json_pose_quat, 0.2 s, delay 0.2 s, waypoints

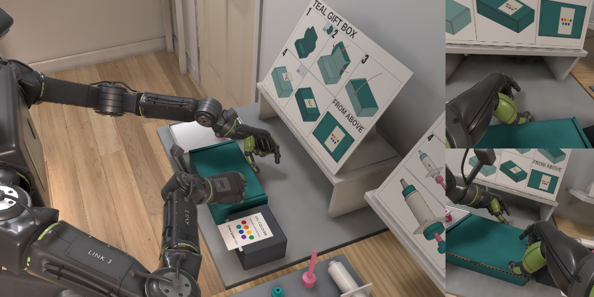R 515 -76 79, 23 40 -89, 97 -10 20, 39, tips 16 9 124, 15 83 125, 6 43 74, -10 40 66, -21 39 60. L 660 -5 56, 12 -66 -74, -99 -17 0, 35, tips 15 -12 124, 15 -81 125, 6 -44 75, -10 -40 67, -22 -39 60. Base. Camera 227 -794 951, 26 68 -68, 93 -36 -1
{"right": {"position": [0.515, -0.076, 0.079], "rotation": [0.070, -0.707, -0.666, -0.226], "gripper": 0.039, "thumb": [0.016, 0.009, 0.124], "index": [0.015, 0.083, 0.125], "middle": [0.006, 0.043, 0.074], "ring": [-0.010, 0.040, 0.066], "little": [-0.021, 0.039, 0.060]}, "left": {"position": [0.660, -0.005, 0.056], "rotation": [0.231, 0.714, -0.601, 0.275], "gripper": 0.035, "thumb": [0.015, -0.012, 0.124], "index": [0.015, -0.081, 0.125], "middle": [0.006, -0.044, 0.075], "ring": [-0.010, -0.040, 0.067], "little": [-0.022, -0.039, 0.060]}, "base": [0.000, 0.000, 0.000]}

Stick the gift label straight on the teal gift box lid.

{"right": {"position": [0.509, -0.089, 0.120], "rotation": [-0.025, -0.692, -0.667, -0.274], "gripper": 0.017, "thumb": [0.016, 0.022, 0.124], "index": [0.015, 0.069, 0.125], "middle": [0.006, 0.044, 0.074], "ring": [-0.010, 0.040, 0.065], "little": [-0.021, 0.039, 0.059]}, "left": {"position": [0.660, -0.005, 0.058], "rotation": [0.229, 0.714, -0.602, 0.276], "gripper": 0.010, "thumb": [0.015, -0.030, 0.125], "index": [0.015, -0.065, 0.125], "middle": [0.006, -0.044, 0.074], "little": [-0.021, -0.039, 0.060]}}
